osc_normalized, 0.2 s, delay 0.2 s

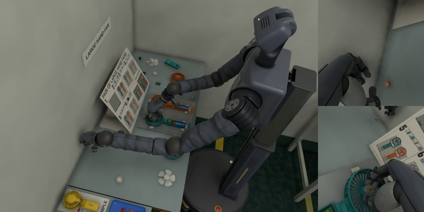R 474 71 31, 0 0 -100, 71 70 0, 16, tips 14 30 123, 24 61 125, 5 62 125, -11 43 56, -22 42 51. L 688 401 48, 21 27 -94, -86 50 -5, 11, tips 18 -28 106, 18 -65 108, 6 -43 74, -10 -40 66, -21 -39 60. Base. Camera 159 880 1169, 22 -61 -76, -91 -40 6

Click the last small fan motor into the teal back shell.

[0.000, 0.000, 0.000, 0.000, 0.000, 0.000, 0.97, 0.000, 0.000, 0.000, 0.000, 0.000, 0.000, 0.000, 0.000, 0.000, 0.000, 0.000, 0.000, 0.000, 0.000, 0.000, 0.000, 0.000, 0.000, 0.000, 0.000, 0.000, 0.76, 0.000, 0.000, 0.000, 0.000, 0.000, 0.000, 0.000, 0.000, 0.000, 0.000, 0.000, 0.000, 0.000, 0.000, 0.000, 0.000, 0.000, 0.000]
